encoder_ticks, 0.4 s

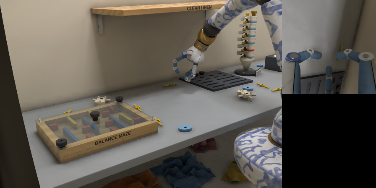R joints -28 17 -34 108 42 42 -17, 573 61 71, 40 28 -87, 90 -30 32, 42, tips 0 -29 133, 25 14 133, -25 14 132. Torso joints 373. Base. Camera -462 912 433, 81 -49 -32, -53 -85 -3
1732,2238,1660,3273,2529,2524,1858,42,0,-29,133,25,14,133,-25,14,132,373,0,0,2048

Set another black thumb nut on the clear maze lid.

2020,2448,1699,2998,2670,2843,1567,42,0,-29,132,25,14,133,-25,15,132,373,0,0,2048
